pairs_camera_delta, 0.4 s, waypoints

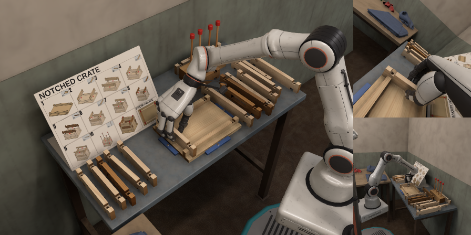R -4 54 1434, -6 72 69, -74 43 -51, 25, tips 21 43 176, 34 89 178, 8 89 178, -14 58 93, -31 56 83. Base. Camera 1925, 0 -69 -72

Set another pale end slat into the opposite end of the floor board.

position x=-16 y=-24 z=-43 grip=+1 thumb thumb_x=+0 thumb_y=+0 thumb_z=+0 index index_x=+0 index_y=+0 index_z=+0 middle middle_x=+0 middle_y=+0 middle_z=+0 ring ring_x=+0 ring_y=-1 ring_z=+1 little little_x=+1 little_y=-1 little_z=+1 | base forward=-1 left=+0 turn_left=+0.0
